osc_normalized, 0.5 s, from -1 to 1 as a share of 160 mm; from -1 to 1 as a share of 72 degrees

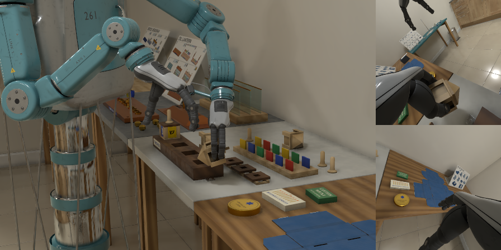R 427 -201 241, 0 0 -100, 100 0 0, 96, tips 15 -12 123, 21 106 124, 4 106 125. L 407 81 95, -6 -1 -100, -47 88 1, 33, tips 15 -20 124, 21 -68 125, 4 -69 125. Base. Camera 1069 -1372 553, -44 87 -23, 89 45 -3

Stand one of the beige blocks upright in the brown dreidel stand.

[0.000, 0.000, 0.000, 0.000, 0.000, 0.000, -1.00, 0.000, 0.000, 0.000, 0.000, 0.000, 0.000, 0.000, 0.000, 0.000, -0.185, 0.164, 0.062, 0.187, -0.310, 0.076, 0.62, 0.000, 0.000, 0.000, 0.000, 0.000, 0.000, 0.000, 0.000, 0.000, 0.000, 0.000, 0.000]
